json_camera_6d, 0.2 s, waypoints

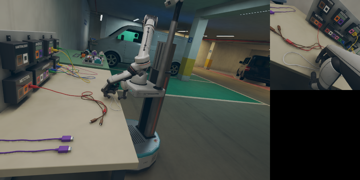R -131 57 882, -19 93 31, -98 -15 -15, 25, tips 23 34 155, 24 100 156, 9 61 105, -14 57 92, -30 55 84. Base. Camera 1210, 18 -93 -31
{"arm": {"position": [-0.131, 0.057, 0.882], "rotation": [0.098, 0.329, -0.939, -0.977, -0.147, -0.154], "gripper": 0.025, "thumb": [0.023, 0.034, 0.155], "index": [0.024, 0.100, 0.156], "middle": [0.009, 0.061, 0.105], "ring": [-0.014, 0.057, 0.092], "little": [-0.030, 0.055, 0.084]}, "base": [0.000, 0.000, 0.000]}

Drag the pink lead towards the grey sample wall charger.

{"arm": {"position": [-0.131, 0.047, 0.880], "rotation": [0.098, 0.329, -0.939, -0.977, -0.147, -0.154], "gripper": 0.031, "thumb": [0.022, 0.028, 0.162], "index": [0.022, 0.105, 0.163], "middle": [0.009, 0.062, 0.105], "ring": [-0.014, 0.057, 0.093], "little": [-0.030, 0.055, 0.084]}, "base": [0.000, 0.000, 0.000]}
